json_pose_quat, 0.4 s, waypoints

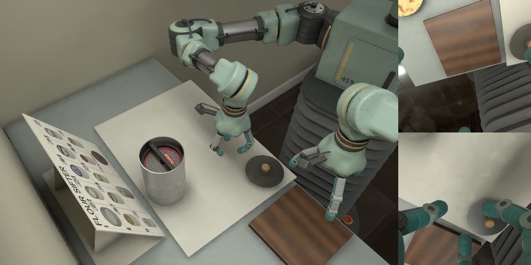R 434 -214 1039, 0 0 -100, -97 22 0, 46, tips 0 -31 147, 26 16 146, -27 16 147. L 449 53 1140, 0 0 -100, 0 -100 0, 142, tips 0 82 147, 71 -41 147, -71 -41 147. Base. Camera 942 74 1795, -50 -39 -77, -62 78 1
{"right": {"position": [0.434, -0.214, 1.039], "rotation": [0.000, 0.623, -0.782, 0.001], "gripper": 0.046, "thumb": [0.000, -0.031, 0.147], "index": [0.026, 0.016, 0.146], "middle": [-0.027, 0.016, 0.147]}, "left": {"position": [0.449, 0.053, 1.140], "rotation": [0.000, -1.000, -0.001, 0.001], "gripper": 0.142, "thumb": [0.000, 0.082, 0.147], "index": [0.071, -0.041, 0.147], "middle": [-0.071, -0.041, 0.147]}, "base": [0.000, 0.000, 0.000]}

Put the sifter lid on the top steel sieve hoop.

{"right": {"position": [0.339, -0.129, 0.930], "rotation": [0.000, 0.624, -0.782, -0.002], "middle": [-0.027, 0.016, 0.146]}, "left": {"rotation": [0.001, -1.000, -0.001, 0.001]}}
